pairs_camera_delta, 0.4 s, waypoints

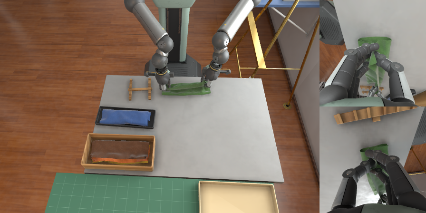R 29 -108 1312, 13 46 88, 6 -89 46, 0, tips 0 -3 144, 23 -7 143, 0 10 150, -23 -5 144. L 258 -128 1317, -13 47 87, -5 87 -48, 0, tips 0 6 145, 23 4 143, 0 -8 149, -23 5 144. Base. Camera 1870, -4 -54 -84

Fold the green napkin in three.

R: position x=-1 y=+5 z=+1 rotation rx=+0.1 ry=-0.5 rz=+0.3 grip=+1 thumb thumb_x=+0 thumb_y=-5 thumb_z=+1 index index_x=+0 index_y=+14 index_z=+4 middle middle_x=+0 middle_y=-3 middle_z=-3 ring ring_x=+0 ring_y=+12 ring_z=+3 | L: position x=+0 y=+5 z=-1 rotation rx=+0.2 ry=+1.0 rz=-0.6 thumb thumb_x=+0 thumb_y=+4 thumb_z=+0 index index_x=+0 index_y=-13 index_z=+4 middle middle_x=+0 middle_y=+0 middle_z=-3 ring ring_x=+0 ring_y=-13 ring_z=+3 | base forward=+0 left=+0 turn_left=+0.0
